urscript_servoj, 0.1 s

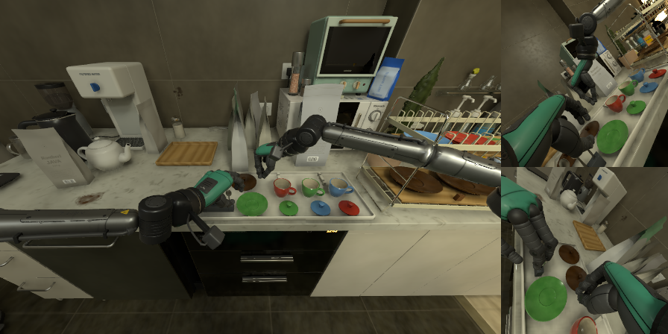R joints 96 41 -91 96 81 -48 13, 566 -41 131, 7 6 -100, 69 71 9, 0, tips 16 44 123, 25 51 126, 6 49 125, -10 40 60, -21 40 54. L joints 101 60 -113 135 0 -43 92, 474 44 131, 48 -30 -83, -70 43 -56, 26, tips 15 -26 124, 24 -67 125, 6 -67 125, -10 -40 66, -22 -39 59. Torso joints 261. Base. Head 0 30. Camera 138 0 470, 81 0 -59, 0 -100 0
servoj([1.6788, 0.7141, -1.5834, 1.6791, 1.4140, -0.8410, 0.2238]) # right
rq_move(255) # right
set_thumb([0.016, 0.044, 0.123]) # right
set_index([0.025, 0.051, 0.126]) # right
set_middle([0.006, 0.049, 0.125]) # right
set_ring([-0.010, 0.040, 0.060]) # right
set_little([-0.021, 0.040, 0.054]) # right
servoj([1.7621, 1.0425, -1.9694, 2.3543, -0.0009, -0.7444, 1.6068]) # left
rq_move(186) # left
set_thumb([0.015, -0.026, 0.124]) # left
set_index([0.024, -0.067, 0.125]) # left
set_middle([0.006, -0.067, 0.125]) # left
set_ring([-0.010, -0.040, 0.066]) # left
set_little([-0.022, -0.039, 0.059]) # left
set_torso([0.261])
set_base([0.000, 0.000, 0.0000])
set_head([0.0009, 0.5193])

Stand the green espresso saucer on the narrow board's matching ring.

servoj([1.6283, 0.6381, -1.5784, 1.5713, 1.4621, -0.8043, 0.0913]) # right
set_thumb([0.015, 0.046, 0.123]) # right
set_index([0.024, 0.049, 0.125]) # right
set_middle([0.006, 0.050, 0.125]) # right
set_ring([-0.010, 0.042, 0.060]) # right
set_little([-0.021, 0.040, 0.055]) # right
servoj([1.7344, 1.0396, -1.9651, 2.3558, -0.0459, -0.7452, 1.6230]) # left
set_little([-0.021, -0.040, 0.059]) # left
set_head([0.0018, 0.5205])
